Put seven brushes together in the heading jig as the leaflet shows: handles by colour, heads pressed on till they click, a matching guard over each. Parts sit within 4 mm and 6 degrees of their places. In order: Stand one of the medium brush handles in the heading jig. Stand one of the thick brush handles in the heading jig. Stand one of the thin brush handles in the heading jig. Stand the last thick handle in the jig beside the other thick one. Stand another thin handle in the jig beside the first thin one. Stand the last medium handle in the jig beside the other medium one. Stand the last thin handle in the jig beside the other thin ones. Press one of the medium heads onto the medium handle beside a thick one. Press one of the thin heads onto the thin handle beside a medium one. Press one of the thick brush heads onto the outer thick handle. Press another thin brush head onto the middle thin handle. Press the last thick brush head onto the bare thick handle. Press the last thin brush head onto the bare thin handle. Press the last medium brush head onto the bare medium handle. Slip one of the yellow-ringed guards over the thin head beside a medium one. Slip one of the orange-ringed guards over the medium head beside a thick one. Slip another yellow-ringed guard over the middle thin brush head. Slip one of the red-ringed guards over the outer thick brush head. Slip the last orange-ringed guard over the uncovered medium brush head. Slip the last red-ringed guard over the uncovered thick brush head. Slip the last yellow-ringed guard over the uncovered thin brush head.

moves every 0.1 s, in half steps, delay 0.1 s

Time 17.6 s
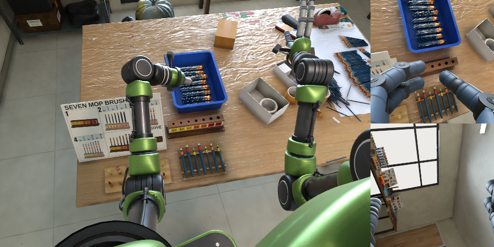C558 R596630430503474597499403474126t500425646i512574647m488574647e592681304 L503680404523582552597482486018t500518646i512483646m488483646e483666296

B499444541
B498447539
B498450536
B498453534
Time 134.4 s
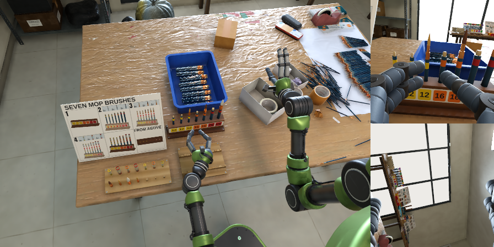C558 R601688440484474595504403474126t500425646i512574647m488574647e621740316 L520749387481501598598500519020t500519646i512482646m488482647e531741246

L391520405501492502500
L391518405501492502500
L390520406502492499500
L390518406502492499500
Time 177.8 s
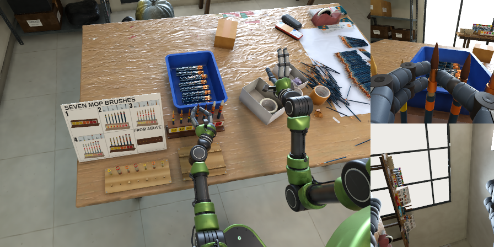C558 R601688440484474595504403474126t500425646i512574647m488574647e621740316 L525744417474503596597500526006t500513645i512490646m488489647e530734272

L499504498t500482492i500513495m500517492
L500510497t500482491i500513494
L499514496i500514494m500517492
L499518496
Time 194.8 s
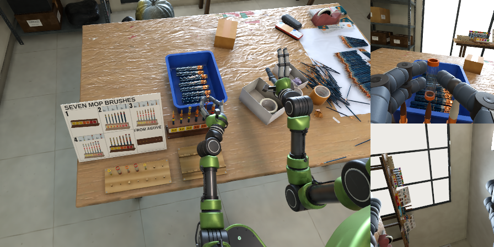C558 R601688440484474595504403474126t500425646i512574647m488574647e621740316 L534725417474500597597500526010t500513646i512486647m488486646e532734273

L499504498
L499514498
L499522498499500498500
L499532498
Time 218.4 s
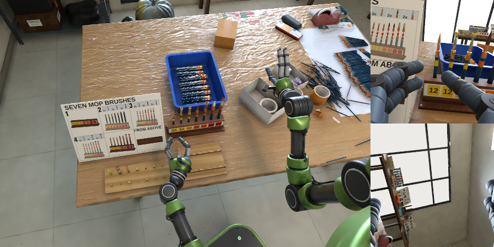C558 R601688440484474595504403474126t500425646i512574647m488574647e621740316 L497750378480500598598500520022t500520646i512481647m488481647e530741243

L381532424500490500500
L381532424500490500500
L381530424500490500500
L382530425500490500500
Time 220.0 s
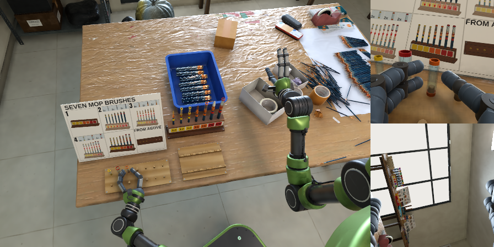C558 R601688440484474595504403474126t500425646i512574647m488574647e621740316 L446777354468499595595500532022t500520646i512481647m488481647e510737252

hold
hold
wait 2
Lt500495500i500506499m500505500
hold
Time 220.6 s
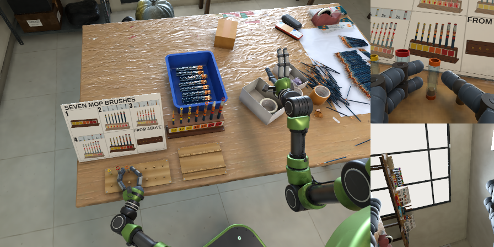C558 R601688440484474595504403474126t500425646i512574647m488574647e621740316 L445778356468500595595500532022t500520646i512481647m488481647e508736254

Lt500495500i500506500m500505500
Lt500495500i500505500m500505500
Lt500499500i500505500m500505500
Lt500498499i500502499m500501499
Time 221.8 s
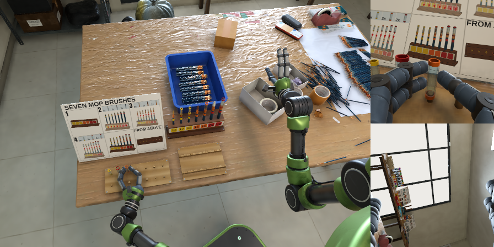C558 R601688440484474595504403474126t500425646i512574647m488574647e621740316 L445775356468500595595500532011t500514645i512487647m488487647e510737253

L535414518
L560416534
L583424547500502500500
L600434556
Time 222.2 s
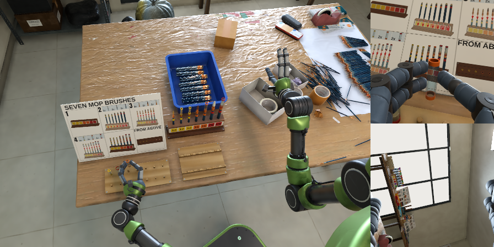C558 R601688440484474595504403474126t500425646i512574647m488574647e621740316 L449763359468500595595500532010t500514645i512487647m488487647e516739249

L608438562
L612440564503504500500
L613442566
L615442564
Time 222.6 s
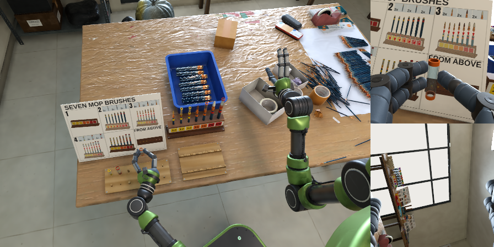C558 R601688440484474595504403474126t500425646i512574647m488574647e621740316 L465753369469501595595500531010t500514645i512487647m488487647e524740247

L615444564500504500500
L615442564500504500500
L613442566
L613442566500504500500
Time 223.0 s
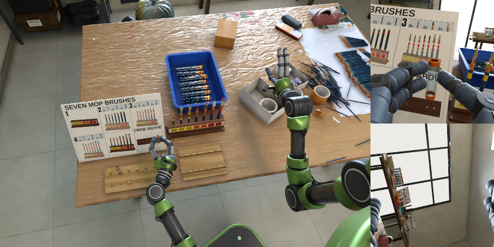C558 R601688440484474595504403474126t500425646i512574647m488574647e621740316 L483744379470500596596500530010t500514645i512487647m488487647e527741246

L612442564501504502500
L614440563
L614442563502504499500
L615440564502504499500
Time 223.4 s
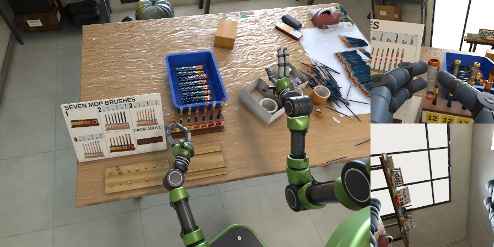C558 R601688440484474595504403474126t500425646i512574647m488574647e621740316 L501735390472500596596500528010t500514645i512487647m488487647e528740250

L606446566
L593454569500504500500
L573468572
L550482575
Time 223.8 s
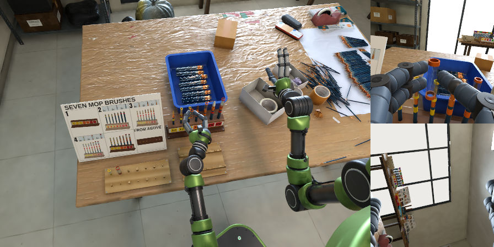C558 R601688440484474595504403474126t500425646i512574647m488574647e621740316 L518726402473500596596500527010t500514645i512487647m488487647e529739258

L529494569
L515500554
L507502535
L501500517
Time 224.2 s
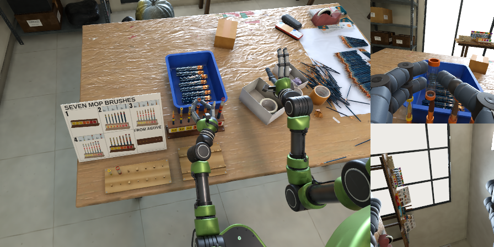C558 R601688440484474595504403474126t500425646i512574647m488574647e621740316 L525725413474500597597500526010t500514645i512487647m488487647e530736269

hold
hold
hold
hold
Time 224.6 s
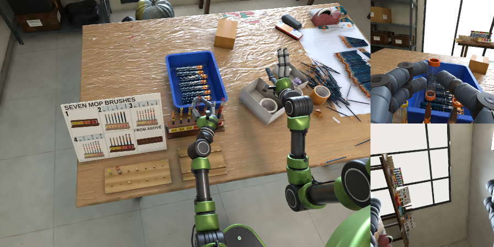C558 R601688440484474595504403474126t500425646i512574647m488574647e621740316 L525725416474500597597500526010t500514645i512487647m488487647e530735271

hold
L499502498
L499508498499500498500
L499520498497500500500
L499530498497500500500
L499542498
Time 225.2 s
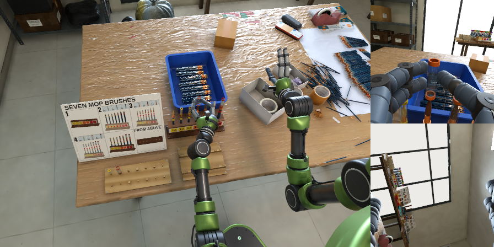C558 R601688440484474595504403474126t500425646i512574647m488574647e621740316 L525727416474501597597500526010t500514645i512487647m488487647e530735272

L499550498
L499550498
L500546497
L500536497
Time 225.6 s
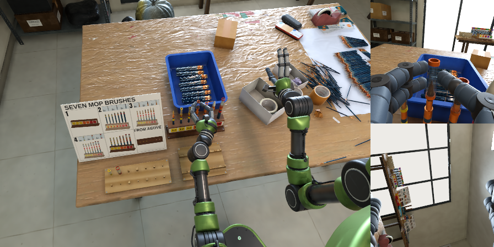C558 R601688440484474595504403474126t500425646i512574647m488574647e621740316 L525735416474502597597500526010t500514645i512487647m488487647e530735271

L500524497
hold
hold
hold
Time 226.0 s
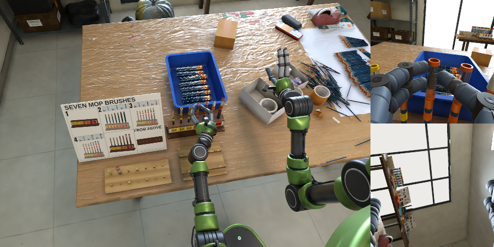C558 R601688440484474595504403474126t500425646i512574647m488574647e621740316 L525739416474501597597500526010t500514645i512487647m488487647e530735271

hold
Lt500497500i500504499m500504499
Lt500499500i500501500m500501500
Lt500501500i500499500m500499500
Lt500502499i500498500m500498500
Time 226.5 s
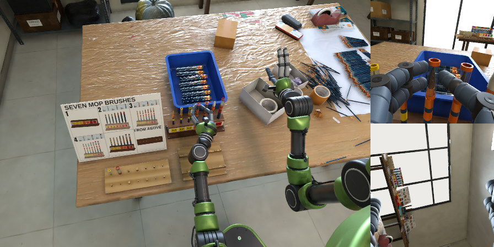C558 R601688440484474595504403474126t500425646i512574647m488574647e621740316 L525739416474502597597500526012t500515646i512487647m488487647e530735271

Lt500503500i500496500m500496500
Lt500503500i500496500m500496500
Li500496500m500496500
Lt500502500
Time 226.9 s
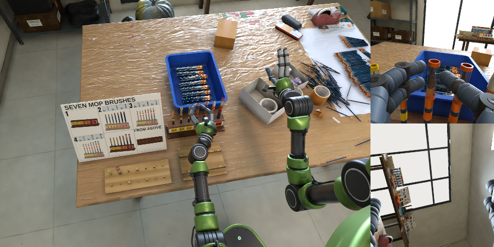C558 R601688440484474595504403474126t500425646i512574647m488574647e621740316 L525739416474502597597500526018t500518645i512483647m488483647e530735271

hold
L500498490
L502498480
L500500462
L491502443
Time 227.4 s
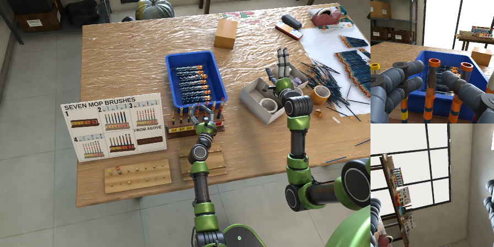C558 R601688440484474595504403474126t500425646i512574647m488574647e621740316 L525739415474502597597500526022t500520645i512481647m488481647e530735271

L467510426
L440514418
L414522415500498500500
L393528414
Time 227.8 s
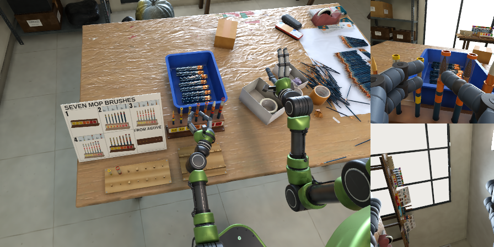C558 R601688440484474595504403474126t500425646i512574647m488574647e621740316 L521740406474502597597500526022t500520645i512481647m488481647e530738261

L383532414503496500500
L380532414
L380532414503496500500
L380530414
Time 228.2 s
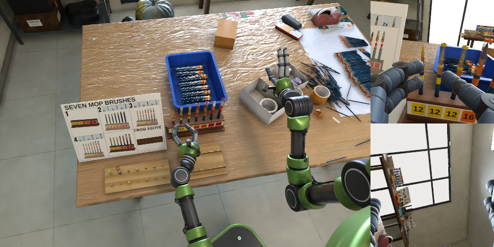C558 R601688440484474595504403474126t500425646i512574647m488574647e621740316 L506744394473502596596500527022t500520645i512481647m488481647e528740251

L380530414500496500500
L380532414500496500500
L379532415
L379534415500496500500
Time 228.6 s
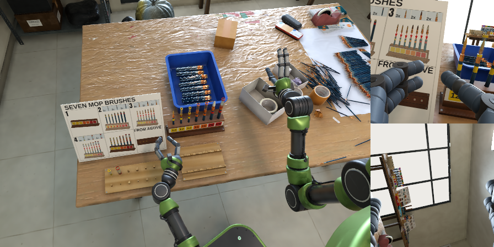C558 R601688440484474595504403474126t500425646i512574647m488574647e621740316 L485750378472501596596500528022t500520645i512481647m488481647e528741246

L379534415501496502500
L380532414
L380532414503496500500
L380532416502496499500
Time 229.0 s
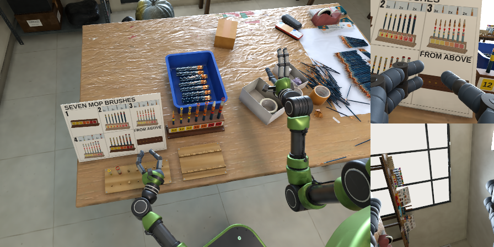C558 R601688440484474595504403474126t500425646i512574647m488574647e621740316 L466756365471501596596500529022t500520645i512481647m488481647e525740245

L384536418
L389540425500496500500
L409552440
L430564461
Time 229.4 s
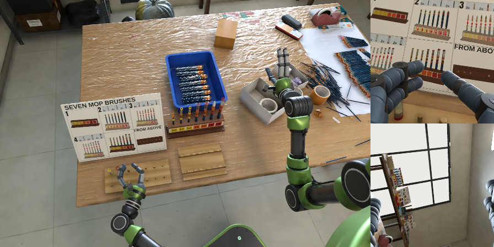C558 R601688440484474595504403474126t500425646i512574647m488574647e621740316 L447762352469500595595500531022t500520645i512481647m488481647e517739247

L456570489
L473568511
L482552529
L486536537
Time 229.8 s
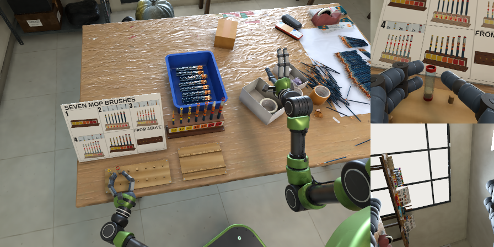C558 R601688440484474595504403474126t500425646i512574647m488574647e621740316 L438772348468499595595500532022t500520645i512481647m488481647e507737251

L489522534
L493512526
hold
hold
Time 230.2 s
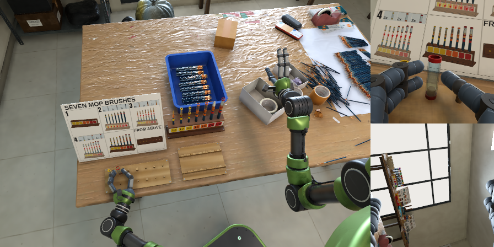C558 R601688440484474595504403474126t500425646i512574647m488574647e621740316 L436777353468500595595500532022t500520645i512481647m488481647e500733256

hold
hold
Lt500496500i500505500m500505500
Lt500495500m500506500
Lt500495500i500506500
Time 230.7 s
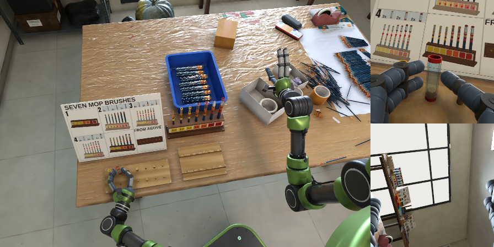C558 R601688440484474595504403474126t500425646i512574647m488574647e621740316 L435778354468500595595500532018t500518645i512483647m488483647e500733257

Lt500498500i500506500m500506500
Lt500498499i500502499m500503499
Lt500494498i500504498m500505498
Lt500493497m500504498
L502492499t500492497i500505498m500505498
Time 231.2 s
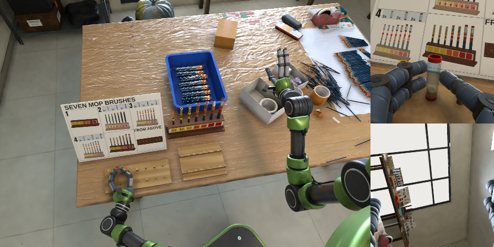C558 R601688440484474595504403474126t500425646i512574647m488574647e621740316 L435778354468500595595500532014t500517646i512486647m488486647e500733257

L502484499
L502464499
L503444500
L514422504
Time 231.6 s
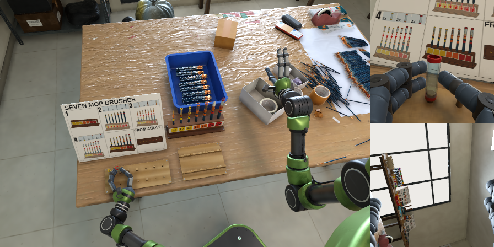C558 R601688440484474595504403474126t500425646i512574647m488574647e621740316 L435776354468500595595500532013t500516645i512486647m488486647e501734256

L527412512
L556416525
L583424537
L604436548
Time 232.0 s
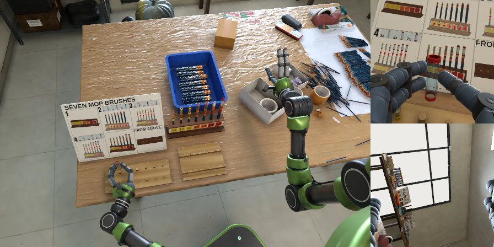C558 R601688440484474595504403474126t500425646i512574647m488574647e621740316 L439763356468501595595500532013t500516645i512486647m488486647e509737253

L618442552503502500500
L623446555
L626448556503504500500
L624448557t500494498
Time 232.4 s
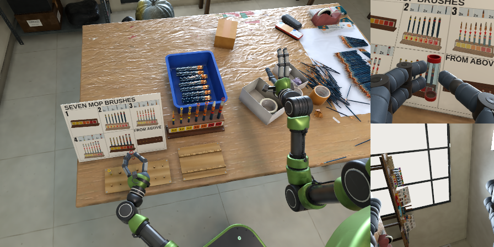C558 R601688440484474595504403474126t500425646i512574647m488574647e621740316 L456754364468500595595500532013t500516645i512486647m488486647e520740249

L624450557500504500500
L624448557
L626450556500504500500
L626448556
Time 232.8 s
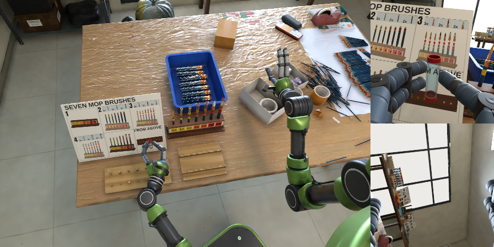C558 R601688440484474595504403474126t500425646i512574647m488574647e621740316 L475746374470500595595500530013t500516645i512486647m488486647e526741246

L624448557
L624448557501504502500
L624448557
L624448557
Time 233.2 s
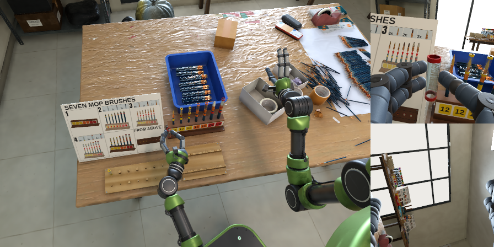C558 R601688440484474595504403474126t500425646i512574647m488574647e621740316 L495738384471500596596500529013t500516645i512486647m488486647e529741246

L624448557502504499500
L624448557
L626448556
L626448556500504500500
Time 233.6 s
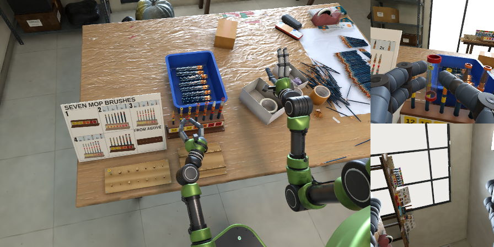C558 R601688440484474595504403474126t500425646i512574647m488574647e621740316 L515730394472500596596500528013t500516645i512486647m488486647e530740251

L623448558
L613454561
L595464565
L569478571500502500500
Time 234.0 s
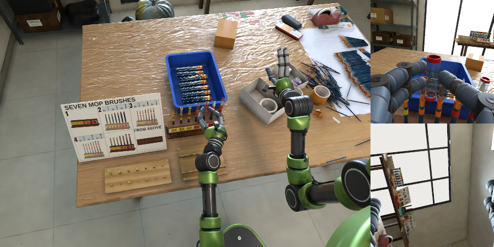C558 R601688440484474595504403474126t500425646i512574647m488574647e621740316 L534722404473500596596500527013t500516645i512486647m488486647e533738260

L544488572
L523496561
L510500545
L503502526
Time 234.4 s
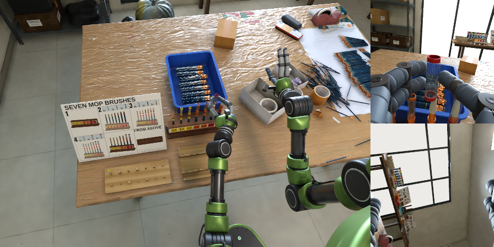C558 R601688440484474595504403474126t500425646i512574647m488574647e621740316 L543720415474500596596500526013t500516645i512486647m488486647e535735272

hold
hold
hold
hold
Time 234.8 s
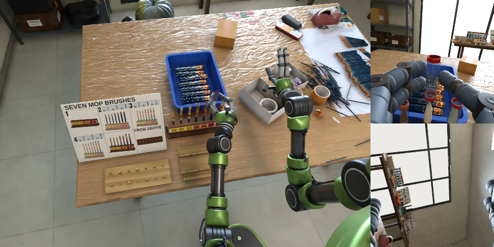C558 R601688440484474595504403474126t500425646i512574647m488574647e621740316 L544720419474500597597500526013t500516645i512486647m488486647e535733275

L500500497
L499504498497500500500
L499514498
L499524498496500501500
L499536498
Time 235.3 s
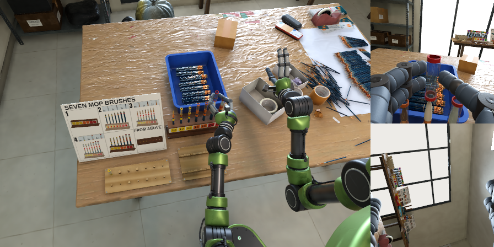C558 R601688440484474595504403474126t500425646i512574647m488574647e621740316 L544722419474501597597500526013t500516645i512486647m488486647e535733275

L499544498
L499548498
L500548497
L499544496
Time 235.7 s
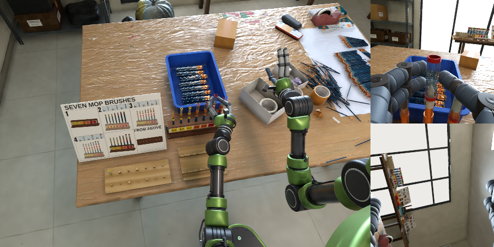C558 R601688440484474595504403474126t500425646i512574647m488574647e621740316 L544729419474502597597501526013t500516645i512486647m488486647e535733275

L499538496
L499528496
L500518497
hold
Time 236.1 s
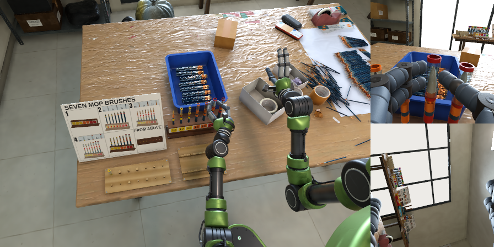C558 R601688440484474595504403474126t500425646i512574647m488574647e621740316 L544735419474502597597501526013t500516645i512486647m488486647e535734274

hold
L499500498
hold
hold
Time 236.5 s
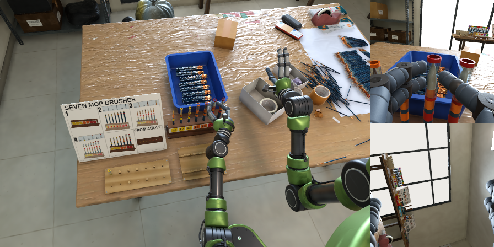C558 R601688440484474595504403474126t500425646i512574647m488574647e621740316 L544736419474502597597501526013t500516645i512486647m488486647e535733274

hold
Lt500497499i500503499m500503499
Lt500499500i500501500m500501500
Lt500502500i500498500m500498500
Lt500503500i500497500m500497500
Lt500503500i500496500m500496500
hold
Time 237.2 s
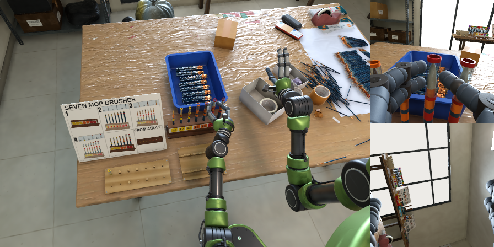C558 R601688440484474595504403474126t500425646i512574647m488574647e621740316 L544736419474502597597501526017t500518645i512484647m488484647e535733274

Lm500497500
hold
L502496493m500500499
L503496488
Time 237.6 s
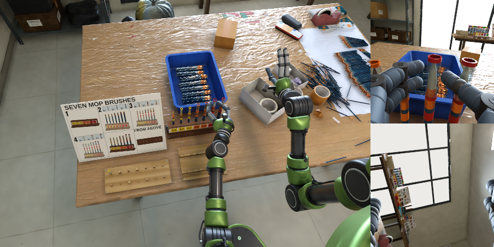C558 R601688440484474595504403474126t500425646i512574647m488574647e621740316 L544736419474502597597501526022t500519646i512481647m488481647e535733274

L502498473
L498500456i500500499
L483504440
L458508428
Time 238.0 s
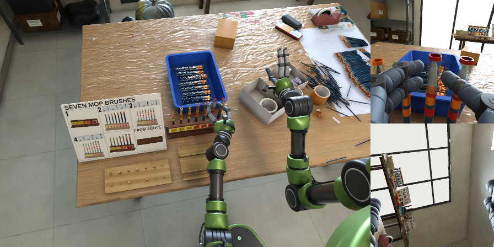C558 R601688440484474595504403474126t500425646i512574647m488574647e621740316 L544736416474502597597501526021t500520646i512481647m488482646e535735271

L429514426
L403520426503498500500
L386524427
L379528428
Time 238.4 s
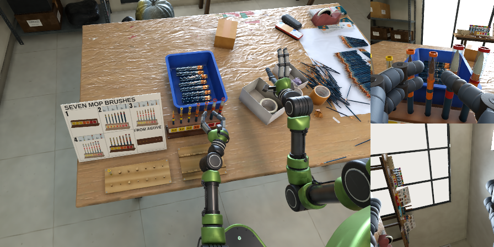C558 R601688440484474595504403474126t500425646i512574647m488574647e621740316 L535738405474502597597501526021t500520646i512481646m488482646e533738260

L376528427502498499500
L376528427
L376526427500496500500
L376526427
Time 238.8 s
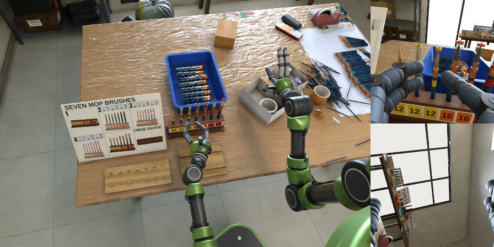C558 R601688440484474595504403474126t500425646i512574647m488574647e621740316 L516743394473501596596500527021t500520646i512481646m488482646e530740251

L377528429501496502500
L377528429
L377530429502496499500
L376528427
